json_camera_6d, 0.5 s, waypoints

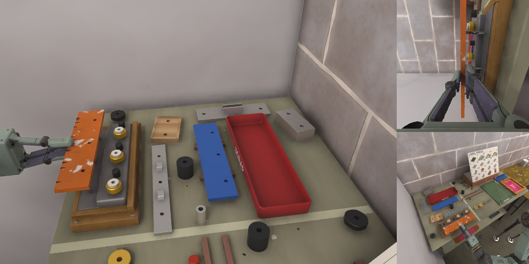R -272 30 655, 99 -10 10, 2 81 59, 9. Base. Camera 484, -3 -81 -59
{"arm": {"position": [-0.272, 0.030, 0.655], "rotation": [0.138, 0.579, -0.804, 0.018, 0.810, 0.586], "gripper": 0.009}, "base": [0.000, 0.000, 0.000]}

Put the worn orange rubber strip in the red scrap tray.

{"arm": {"position": [-0.271, 0.014, 0.644], "rotation": [0.139, 0.579, -0.803, 0.013, 0.810, 0.586], "gripper": 0.000}, "base": [0.000, 0.000, 0.000]}
